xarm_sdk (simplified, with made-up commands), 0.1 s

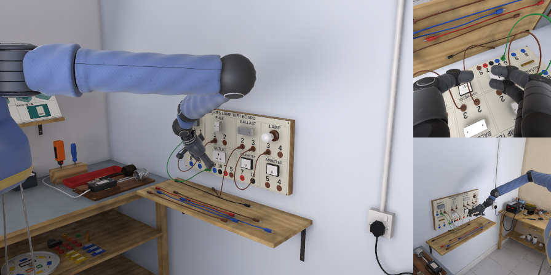R 821 -491 1047, 70 -8 -71, 50 77 40, 30, tips 0 -27 158, 15 26 160, -15 25 160. Base. Camera -832 -1059 1577, 92 31 -24, 32 -95 -1
arm.set_servo_cartesian([821.0, -490.8, 1047.5, 150.4, 35.3, 128.7])
arm.set_gripper_position(169)
arm.move_thumb(0.0, -27.3, 158.4)
arm.move_index(15.2, 25.5, 160.2)
arm.move_middle(-15.2, 25.4, 160.3)
base.move(0.0, 0.0, 0.0)

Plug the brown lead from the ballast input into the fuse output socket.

arm.set_servo_cartesian([807.5, -488.5, 1028.3, 160.9, 38.4, 137.5])
arm.set_gripper_position(166)
arm.move_thumb(0.0, -26.6, 158.3)
arm.move_index(15.2, 25.6, 160.1)
arm.move_middle(-15.2, 25.5, 160.2)
